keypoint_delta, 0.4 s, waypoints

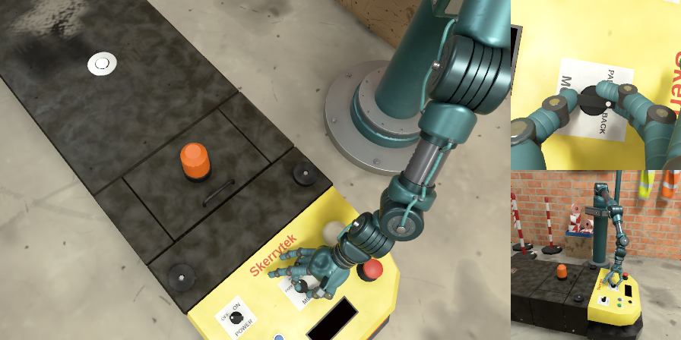R 143 1030 136, -48 83 -30, -76 -21 61, 23, tips 0 -26 144, 35 79 145, 12 8 143, -12 23 147, -35 78 145. Camera 1350, 2 92 39, 100 -3 0

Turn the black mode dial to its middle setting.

R498497501506500496499499501t500499500i500500500m500501500r500501500l500500500
